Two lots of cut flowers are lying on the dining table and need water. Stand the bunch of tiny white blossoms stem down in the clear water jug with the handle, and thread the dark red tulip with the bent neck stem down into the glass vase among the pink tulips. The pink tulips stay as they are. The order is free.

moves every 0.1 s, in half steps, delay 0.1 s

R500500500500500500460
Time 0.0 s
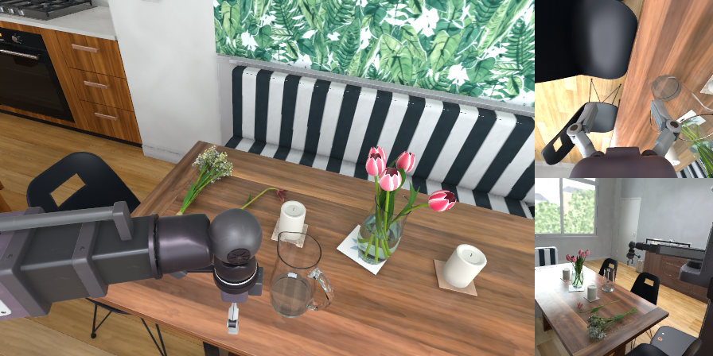C539 R490631317500600500506500600070e466582312

R503500512500506500460
R507500531498516502460
R514500558496526504460
R517500582494538503466
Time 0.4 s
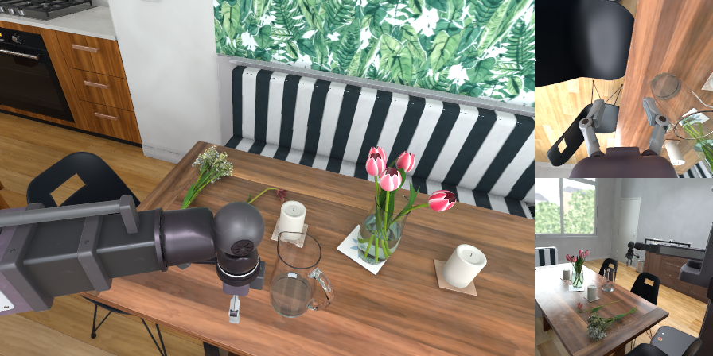C539 R491631321499600499514501599047e467582315

R517500597492544503500
R517498601492546503500
R515498602492546501500
R513498602490546501500
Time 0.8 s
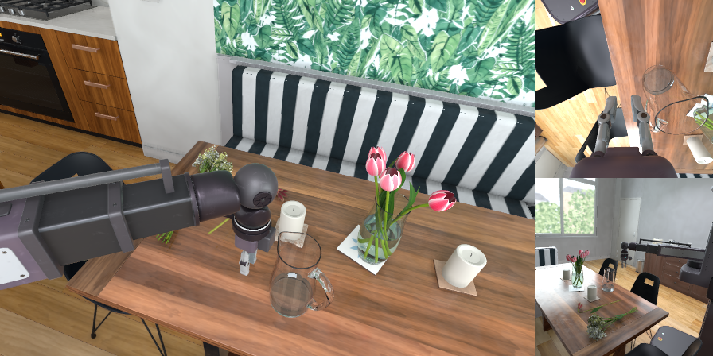C539 R495631339496600494541507591020e473582334

R512498606490546499500
R512498606492548499500
R510498606492548497500
R510498608490546497500
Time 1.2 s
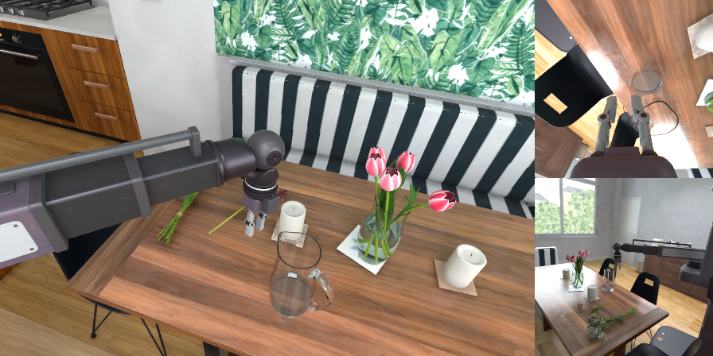C539 R498631365493599488573513567020e478582357

R508498610490546497500
R508498608490546497500
R508498608490546497500
R508498610490546497500
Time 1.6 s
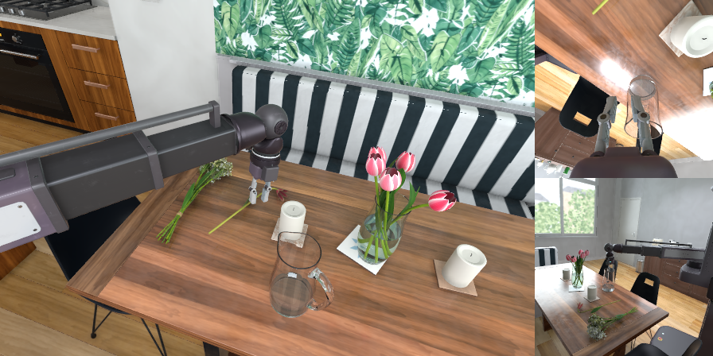C539 R499630389491598482591515537020e482582380

R505498611489546495500
R505496611489544495500
R506496609489544495500
R506496609489544495500
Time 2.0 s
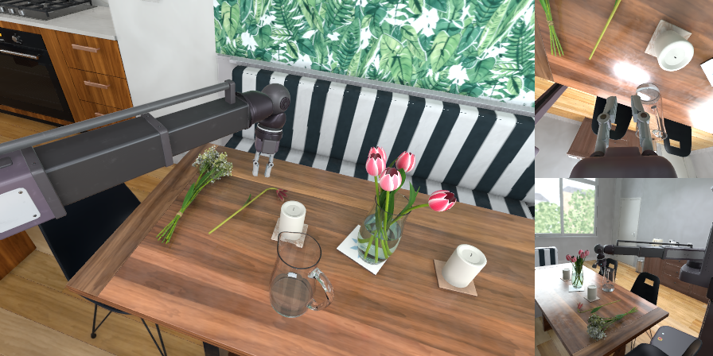C539 R500629410488597478599514508020e487582405

R506496609489544495500
R506496607487544494500
R506494609487544494500
R506494609487542494500
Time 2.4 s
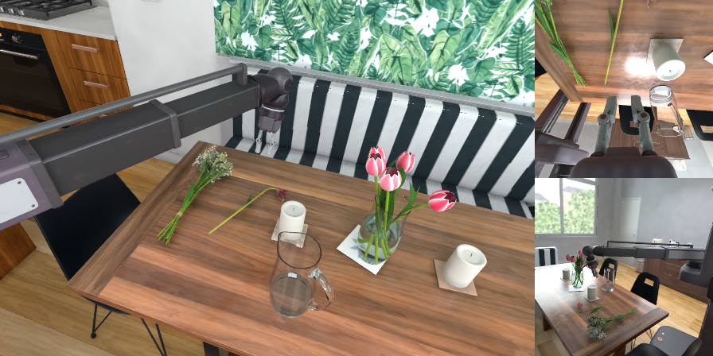C539 R502629434484595473596509474020e491582430

R508494593489536495500
R504496573490528497500
R503498543494518499500
hold
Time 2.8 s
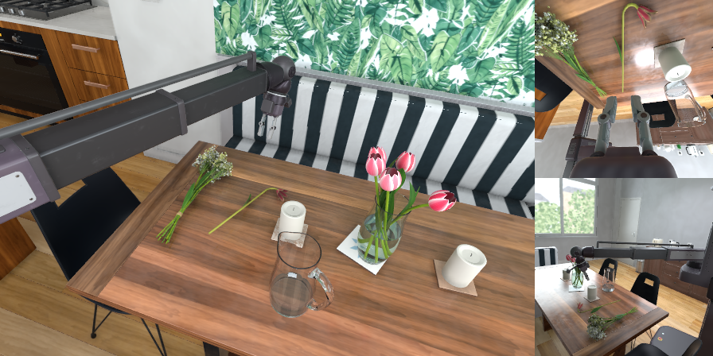C539 R503628456479593469585502447020e496582451

R500500502
hold
R500500500
R500502500
R500510498e498510500
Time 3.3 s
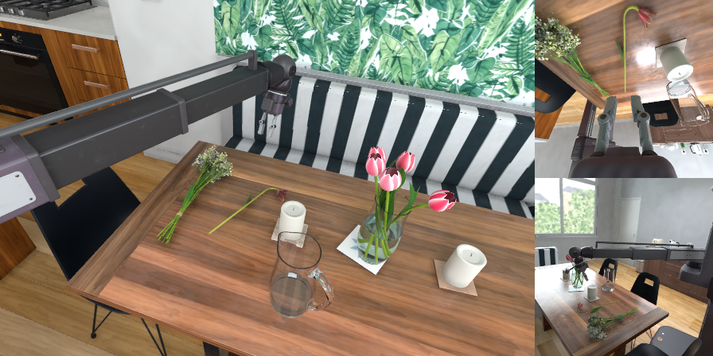C539 R503628457479593469584502446020e496582454

R500522500e498522500
R500532500e498532502
R500542500e498538500
R500550500e496544498
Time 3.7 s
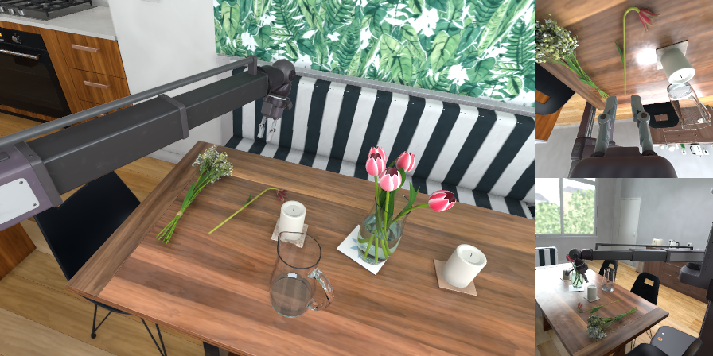C539 R503632457479593469584502446020e496586454

R500558500e496544496
R500558500498500500500e496544498
R500554498e498544500
R500554500e500544500
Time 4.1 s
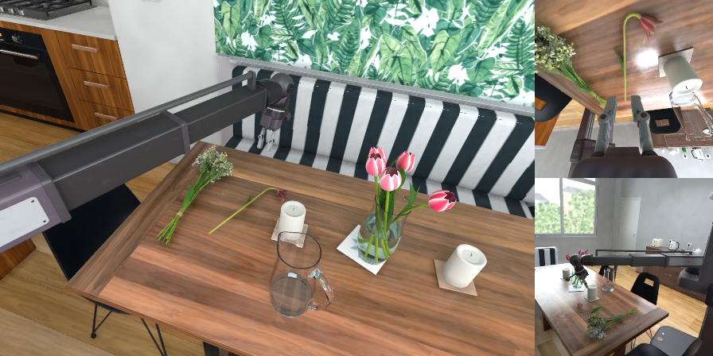C539 R503642457480593470584501446020e496596453

R502554500e500544500
R500554500e500544500
R500556500e498544498
R500556500e498544498
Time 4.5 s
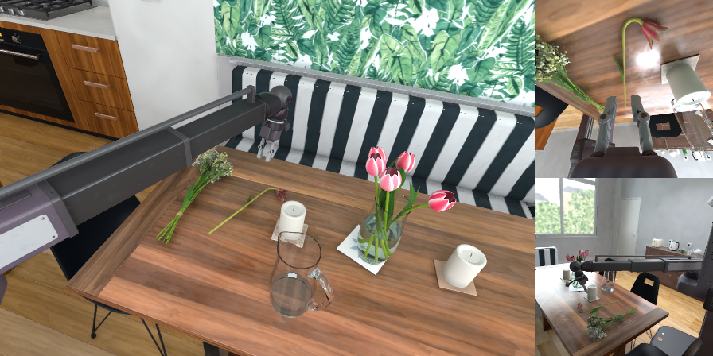C539 R503652457480593470584501446020e496606453

R500554500e500544500
R500556500e500544498
R500554500e500544500
R500554500e500544500
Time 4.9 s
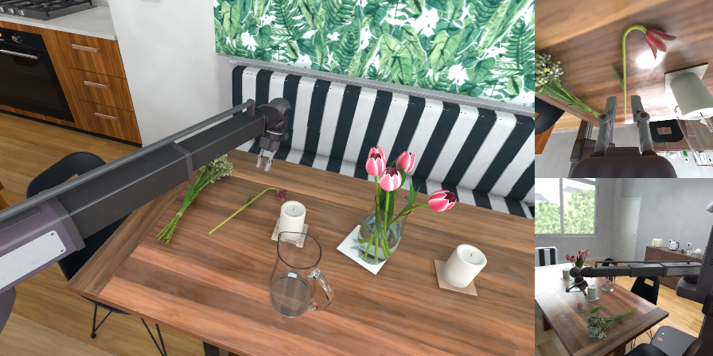C539 R503662457480593470584501446020e496616453

R500554500e500544500
R500556500e498544498
R500554500e500544498
R500550500e500544500
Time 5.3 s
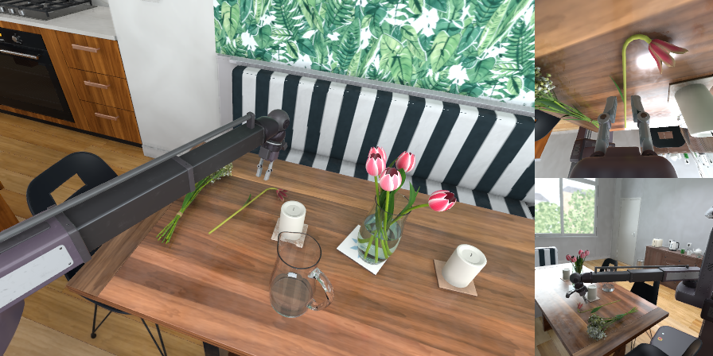C539 R503672457480593470584501446020e496626453

R500544500e504544502
R500530500e502532502
R500516500e500516500
hold
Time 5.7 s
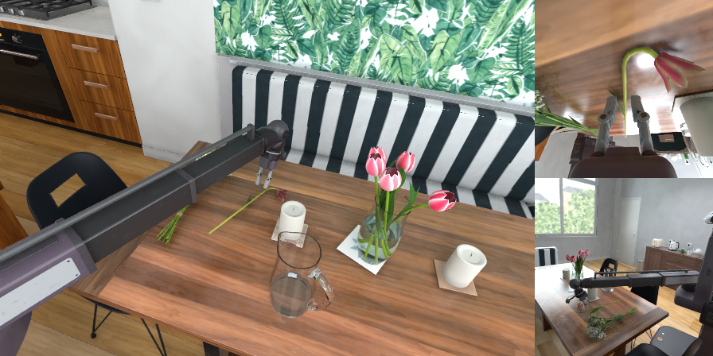C539 R503681457479593469584501446020e496635454

hold
hold
hold
R498500496500500500495
R497500492
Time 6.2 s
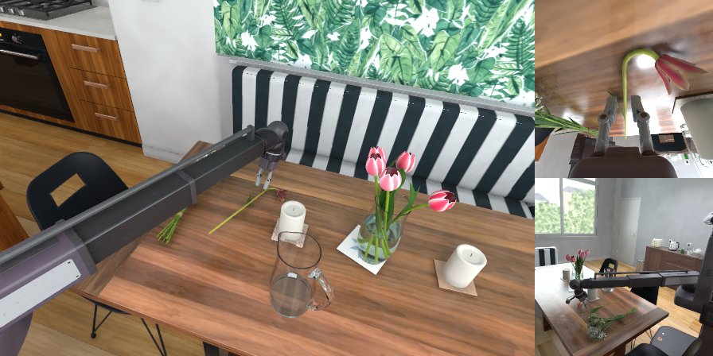C539 R503681457479593469584501446020e496636454

R497498490
R497500492
hold
hold
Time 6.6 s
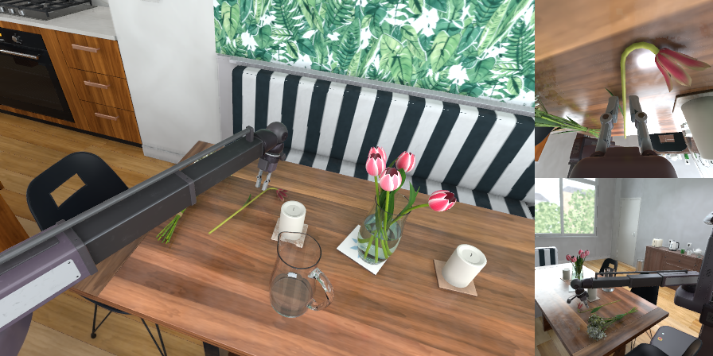C539 R502681455479593469584501446015e495636452

R500498500
hold
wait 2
R500506500
R500518500e500518500
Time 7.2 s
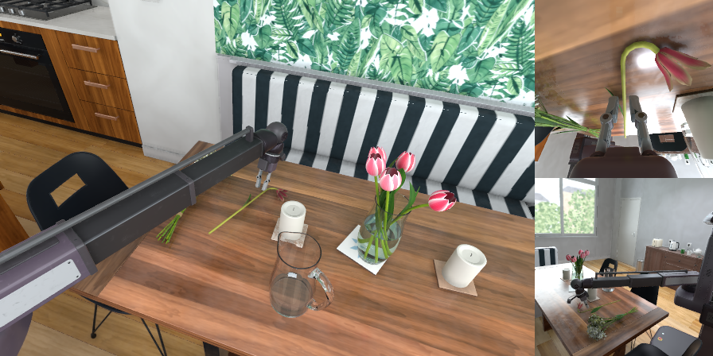C539 R502681455479593469584501446015e495636452

R500534500e500534498
R500542500e500542500
R500538500e500538500
R500522500e500522500
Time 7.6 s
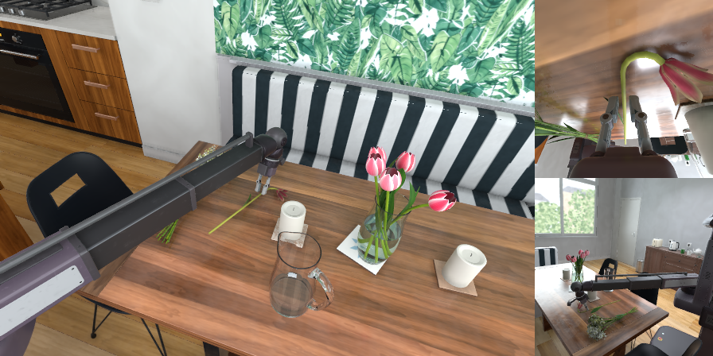C539 R502687455479593469584501446015e495642452

hold
hold
hold
hold
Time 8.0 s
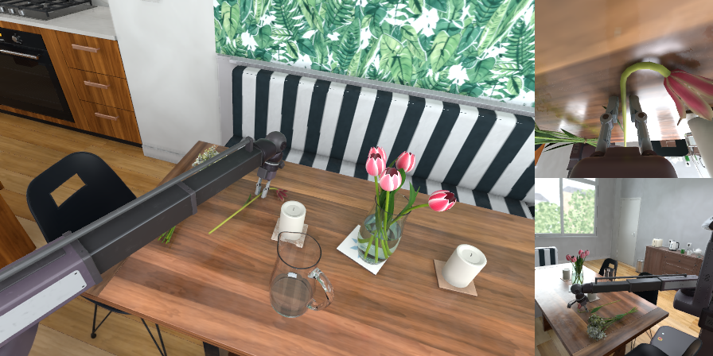C539 R502690455479593469584501446015e495645452

R500500500500500500493
hold
hold
hold
R500500500500500500497
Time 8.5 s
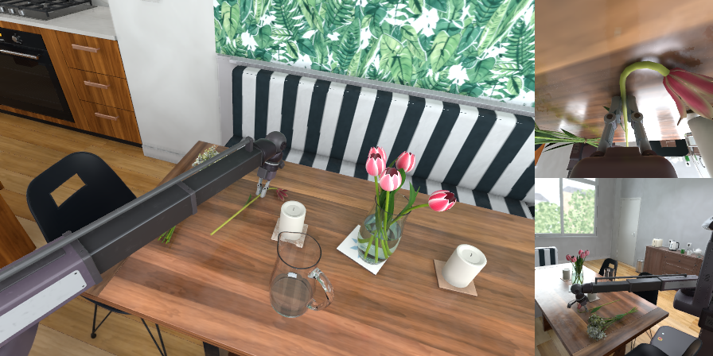C539 R502690455479593469584501446006e495645452

hold
hold
R500498500
R500494500
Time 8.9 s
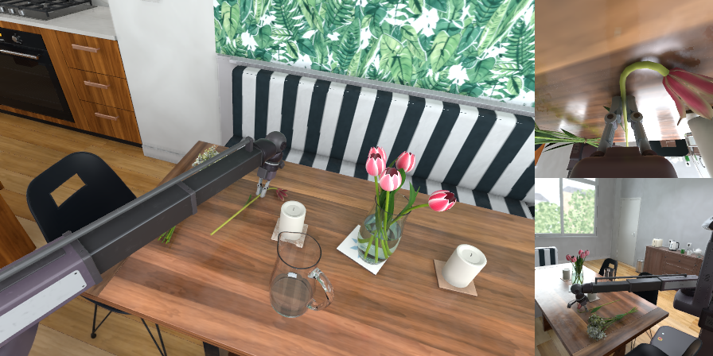C539 R502690455479593469584501446005e495645452

R500486500e500488500
R500478500e500480498
R500472500e500472498
R500466500e500466498
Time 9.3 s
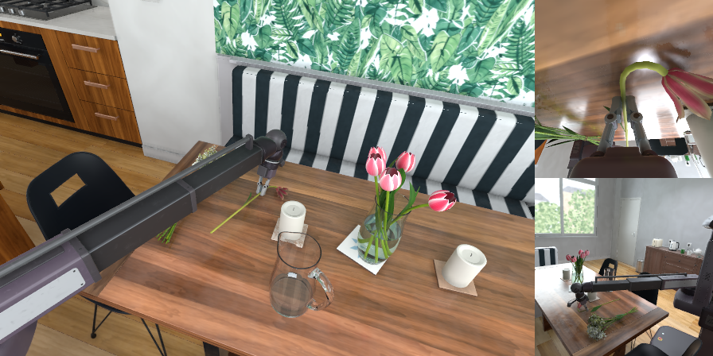C539 R502687455479593469584501446005e495642452

R500460500e502462500
R500452500e502458500
R500446500e504456502
R500442500e504456504
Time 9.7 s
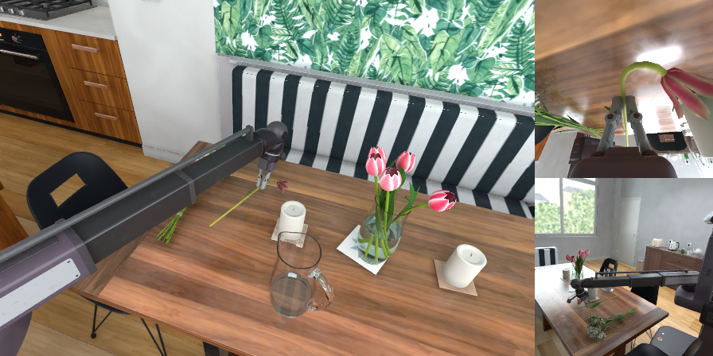C539 R502679455479593469584501446005e495634452

R500444500e502456502
R500444500e502456500
R500444500e502456500
R500446500e500456500
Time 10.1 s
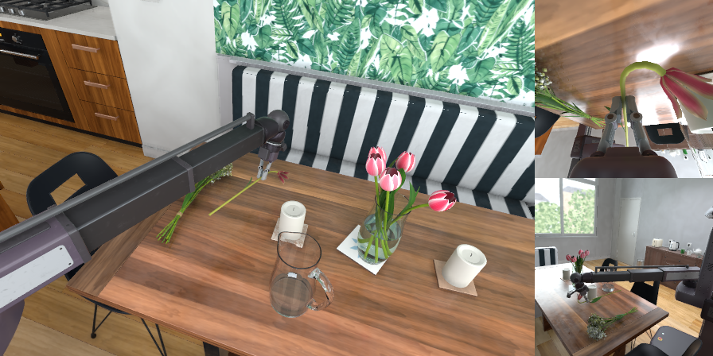C539 R502669455478592468584501446005e496624452

R500446498e500456498
R500444498e502456500
R500444500e502456502
R500444500e502456502
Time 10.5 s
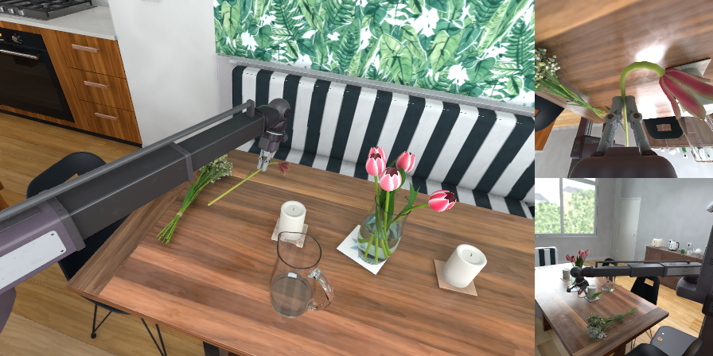C539 R502660455478592468584501446005e496614452

R500446500e500456500
R500446500e500456500
R500446500e502456500
R500444500e502456500
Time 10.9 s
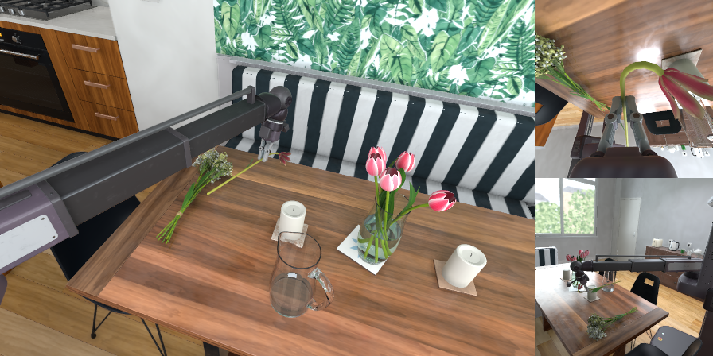C539 R502649455478592468584501446005e495604452

R500444500e502456502
R500444500e502456502
R500444500e502456500
R500442500e502456500
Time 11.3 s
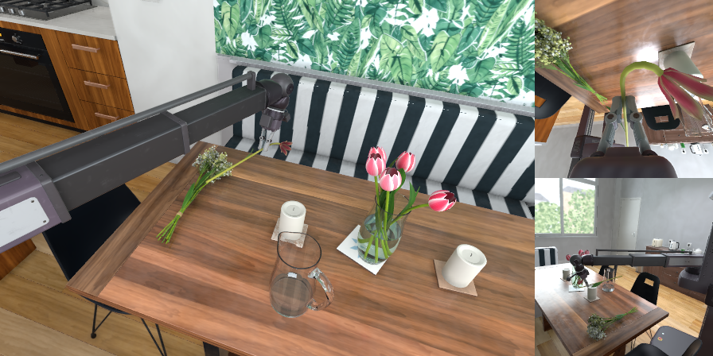C539 R502640455478592468584501446005e496594452

R500444500e502456500
R500444500e500456500
R500446500e500456500
R500444500e500456500
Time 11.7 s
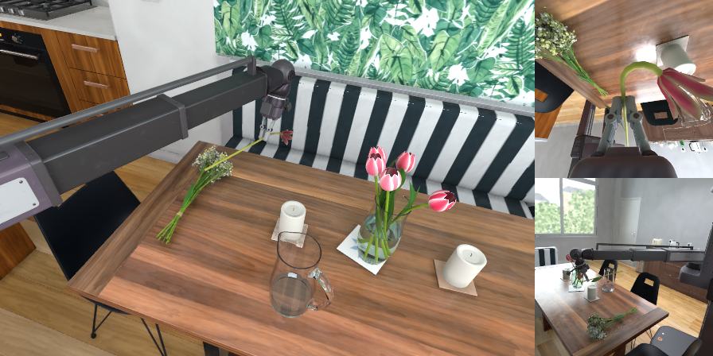C539 R502629455478592468584501446005e496584452

R500446500e500456500
R500446500e500456500
R500444500e502456500
R500446500e502456500
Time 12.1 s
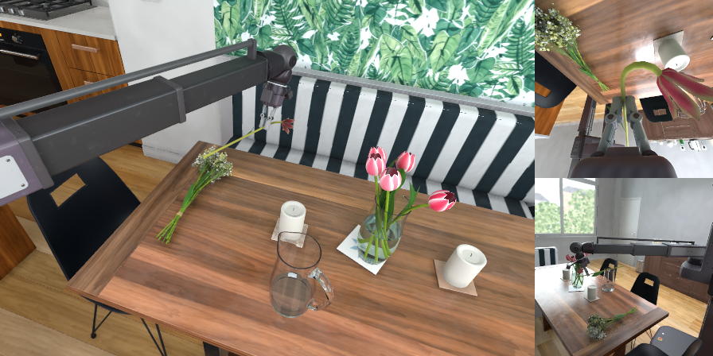C539 R502619455478592468584501446004e495574452

R500444500e502456500
R500444500e502456500
R500446500e500456500
R500448500e500456498
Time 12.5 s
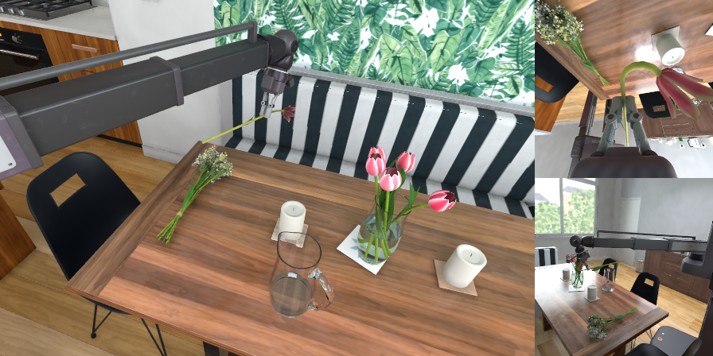C539 R502609455478592468584501446004e496564452

R500454500e498456496
R500464498e498462496
R500474498e498474496
R500484500e500484500
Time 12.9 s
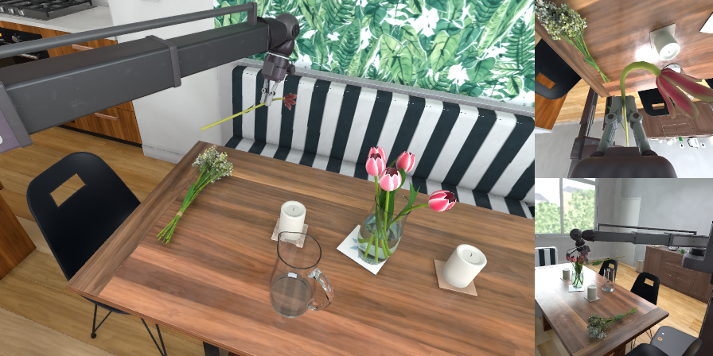C539 R502600455479593469584501446004e495554452

hold
hold
hold
R520506486510500497500
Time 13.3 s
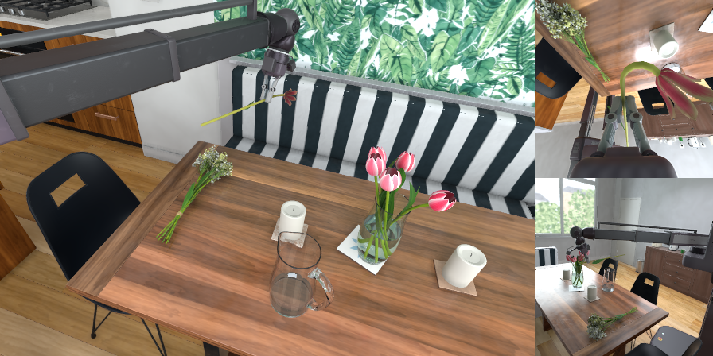C539 R502598455479593469584501446004e495552452

R541510472523498497500
R559512458535496496500
R568512451545496495500
R564506451551496496500
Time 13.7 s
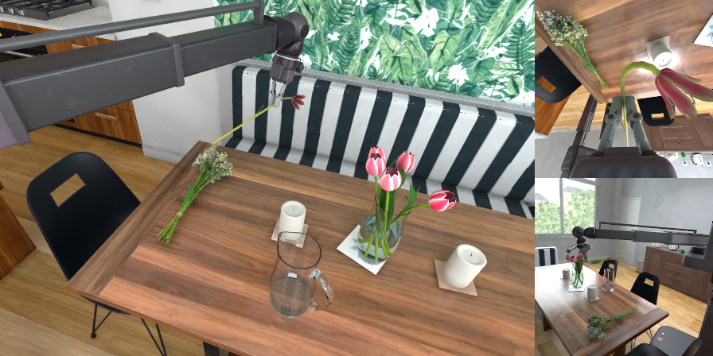C539 R508599451481596479585506447004e501552441

R558498454551496496500
R553490460551498498500
R548482465551500498500
R544476467549500497500
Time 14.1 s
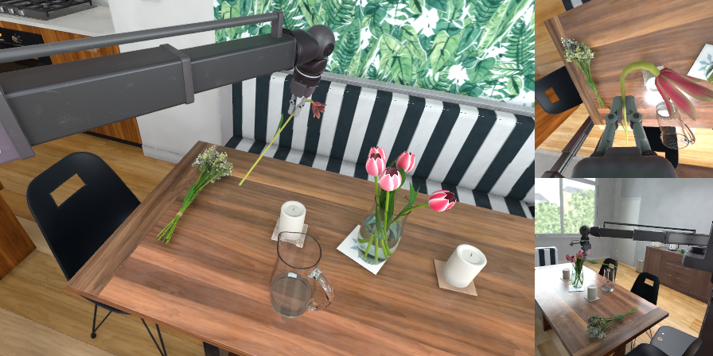C539 R523599440484597520587524456004e510552415

R540468466549502495500
R540460466551504496500
R540454464551504496500
R543448461549506493500
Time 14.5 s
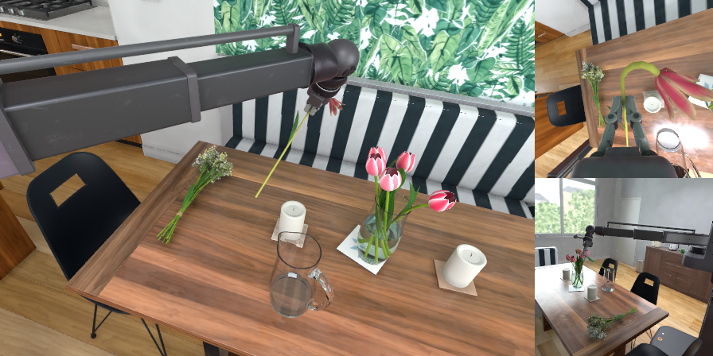C539 R532593433487583554587536466004e517552394

R543444459549508492500
R543438455549510492500
R544432451549510492500
R547430445548512489500
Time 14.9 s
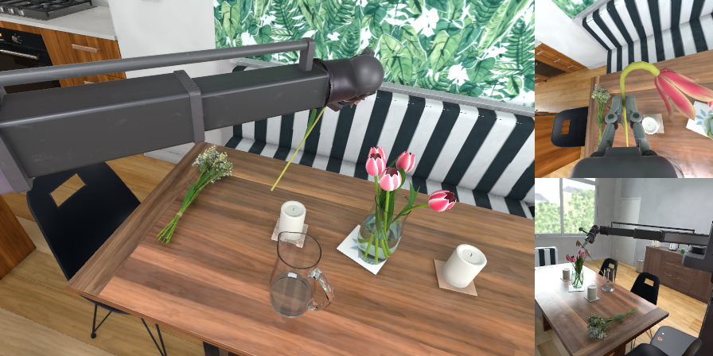C539 R541581423495559581588542476004e521552373

R549428439546516487500
R550426431546518485500
R551426427544518483500
R553428422540520482500
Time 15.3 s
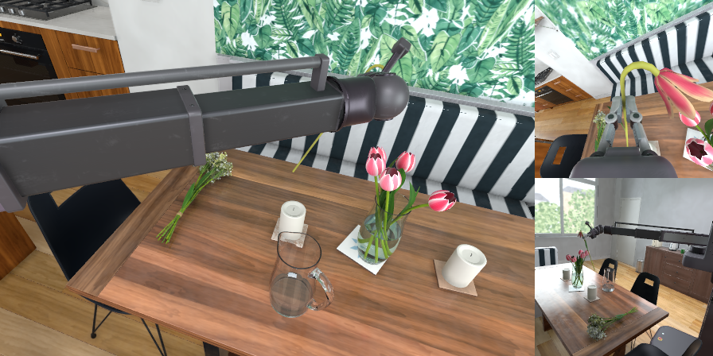C539 R552566410509528596589541480004e524552355

R554432418538522482500
R554434414535522480500
R552440411531524477500
R557448410523528472500
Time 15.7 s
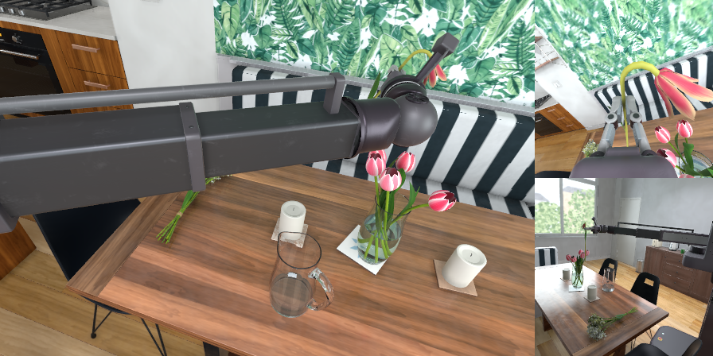C539 R562553394524501597591535477004e527552339

R558458412516528470500
R554472430505526470500
R546488451497522475500
R533498474492516481500
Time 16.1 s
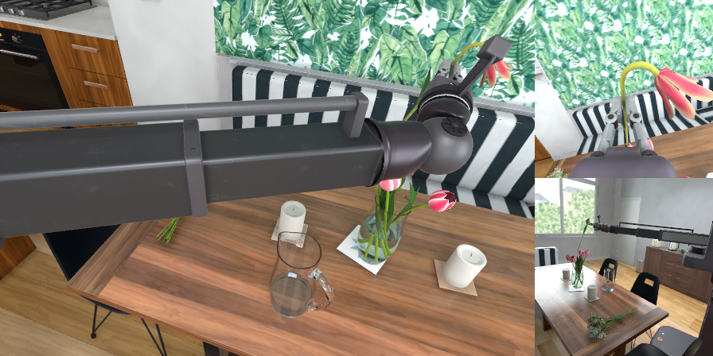C539 R576542373542480589590518461004e530552326

R522502486491508487500
R511502495495504493500
hold
hold
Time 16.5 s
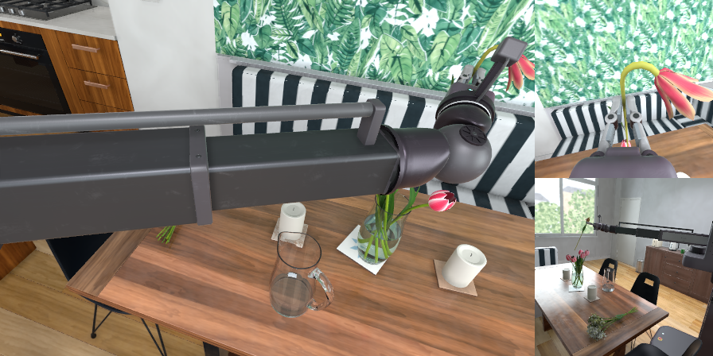C539 R581542369547480586588506454004e533552323

hold
hold
R505508511496500502500
R512518521489500505500
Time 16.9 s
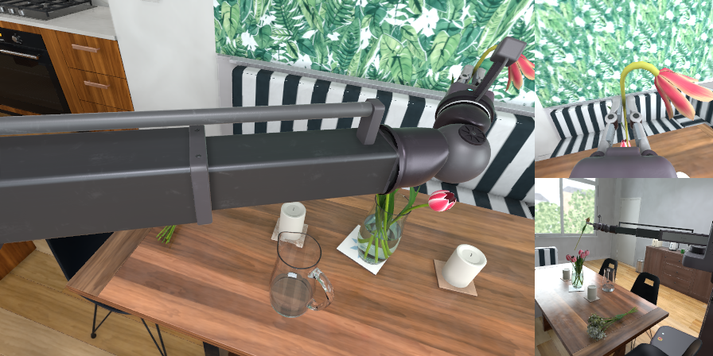C539 R581543369547480586588506453004e533552323

R518528532485500508500
R526536539483500510500
R527540543481502512500
R527540545479502512500
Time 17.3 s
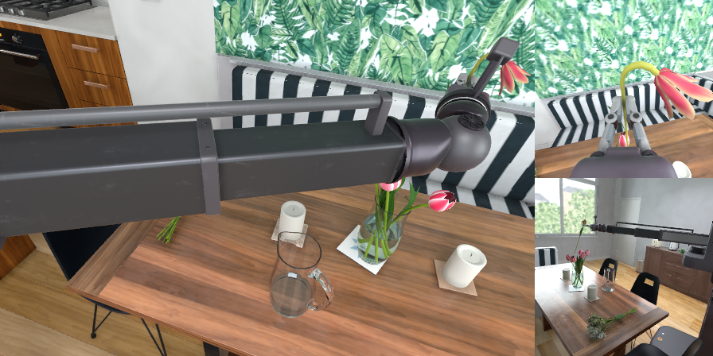C539 R585548376548491587588506453004e537552328

R525540545479500512500
R525538545481500512500
R524536541483500510500
R522532537483500508500
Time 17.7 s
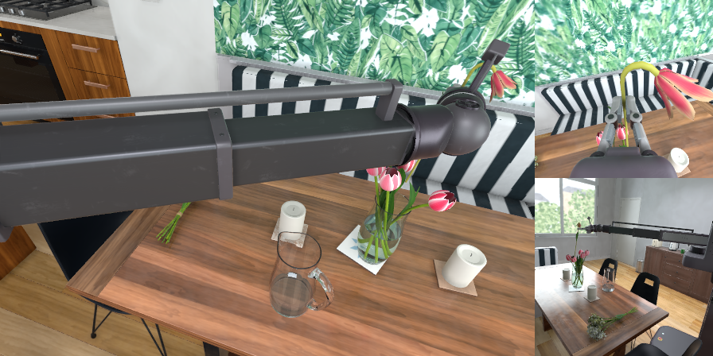C539 R590556386548508587587507451004e542552338

R517524528487500507500
R512518519491500505500
R505510511496500504500
hold
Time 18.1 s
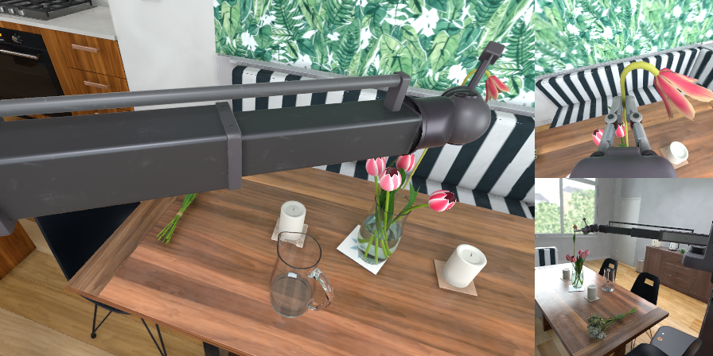C539 R594562392547520586587507451004e547552344

hold
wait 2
R500506500e498506500
R500516500e498516500
R500526500e498528500
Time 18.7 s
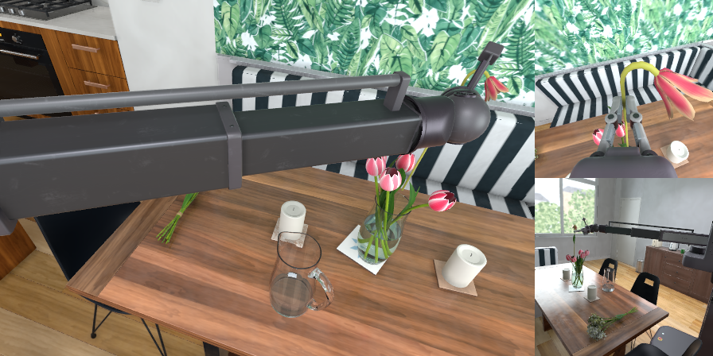C539 R594563393547520586587507451004e547553345

R500536500e498536500
R500546500e500542500
R500556500e500544502
R500558500e500544502
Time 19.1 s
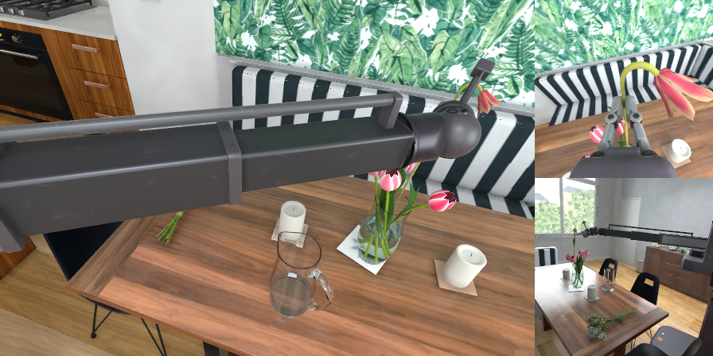C539 R594569392547520586587507451004e547560345

R500554500e500544502
R500550500e500544500
R500548500e498544500
R500552500e498544500
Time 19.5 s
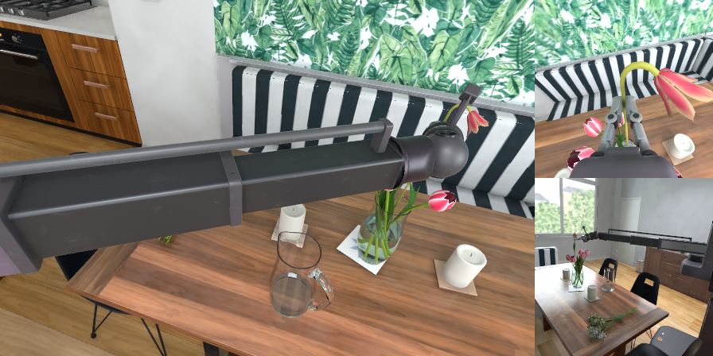C539 R594581393547522585587507450004e547570345

R500552500e498544500
R500548500e498544500
R500550500e498544500
R500550498e498544500
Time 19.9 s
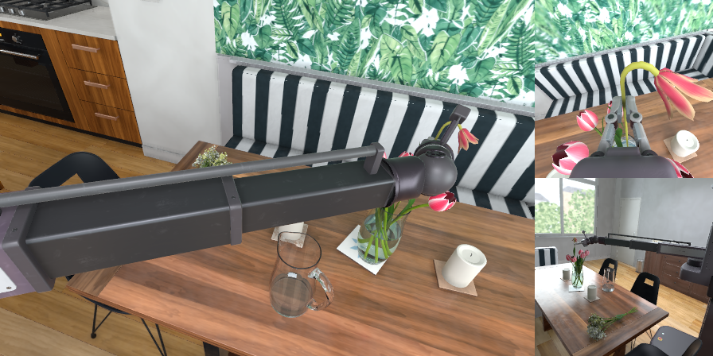C539 R594590393547522585587507450004e547580345

R500550498e498544500
R500550500e498544500
R500550500e498544502
R500550500e498544502
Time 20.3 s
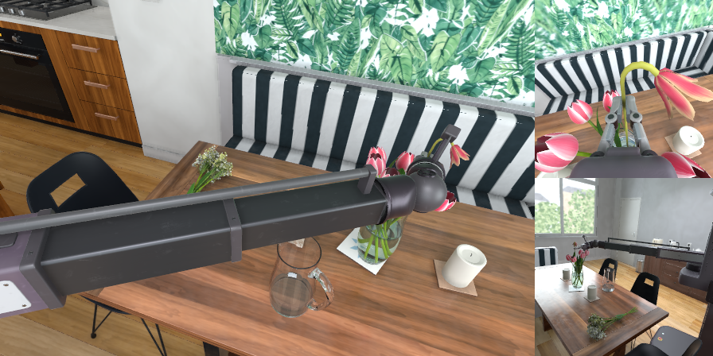C539 R594600392547522585587507450004e547590345

R500548500e498544500
R500540500e498544500
R500530500e498536500
R500518500e498520500
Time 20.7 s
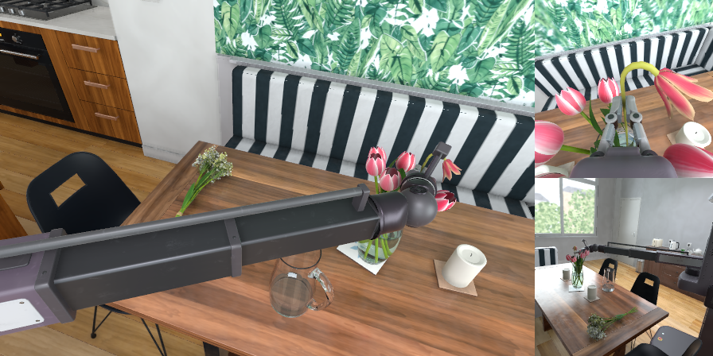C539 R594610393547521586587507451004e547600345

hold
hold
R500498500
hold
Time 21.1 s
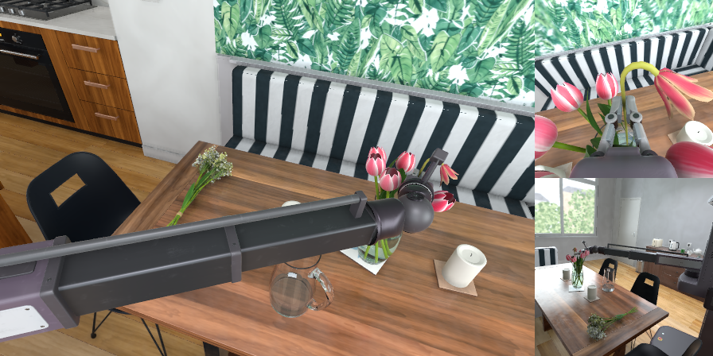C539 R594613392547520586587507451004e547603345

hold
R500500500500500500510
hold
hold
